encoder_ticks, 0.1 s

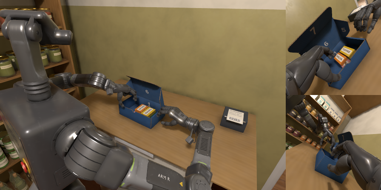R joints 46 41 -40 76 144 -76 -86, 474 -130 948, -6 82 -58, -4 57 82, 29, tips 15 24 124, 21 68 125, 4 68 125, -12 71 121, -28 73 109. L joints 72 44 -69 133 35 -81 63, 444 80 978, 26 -8 -96, -90 33 -27, 64, tips 15 -8 125, 23 -87 125, 6 -86 125, -10 -40 66, -22 -39 60. Torso joints 268. Base. Camera -101 -500 1469, 66 57 -49, 66 -75 1
2569,2511,1597,2913,3690,1183,1065,29,15,24,124,21,68,125,4,68,125,-12,71,121,-28,73,109,2872,2545,1265,3566,2451,1124,2763,64,15,-8,125,23,-87,125,6,-86,125,-10,-40,66,-22,-39,60,268,0,0,2048

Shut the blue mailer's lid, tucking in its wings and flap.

2572,2538,1639,2933,3660,1194,1124,30,15,24,124,21,69,125,4,69,125,-12,71,121,-28,72,109,2876,2687,1304,3588,2600,1258,2629,64,15,-7,125,23,-86,125,6,-86,125,-10,-40,66,-21,-39,60,267,0,0,2048
